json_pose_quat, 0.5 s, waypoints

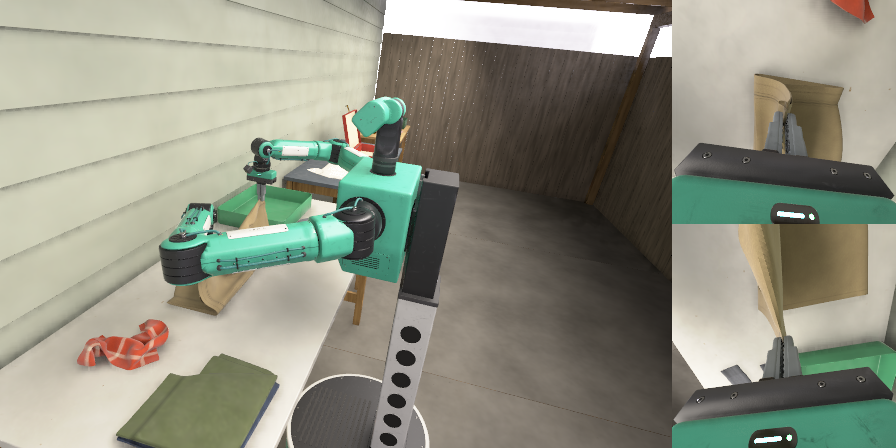R 572 -259 262, 0 -1 -100, 100 1 0, 2. L 569 171 139, 0 -1 -100, 100 0 0, 5. Base. Camera -94 1145 845, 21 -89 -40, -96 -27 10
{"right": {"position": [0.572, -0.259, 0.262], "rotation": [0.002, 0.704, 0.710, -0.001], "gripper": 0.002}, "left": {"position": [0.569, 0.171, 0.139], "rotation": [0.003, 0.705, 0.709, -0.002], "gripper": 0.005}, "base": [0.000, 0.000, 0.000]}

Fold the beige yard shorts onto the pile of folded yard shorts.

{"right": {"position": [0.599, -0.258, 0.254], "rotation": [0.001, 0.703, 0.711, -0.002], "gripper": 0.001}, "left": {"position": [0.579, 0.171, 0.133], "rotation": [-0.013, 0.705, 0.709, -0.012], "gripper": 0.002}}
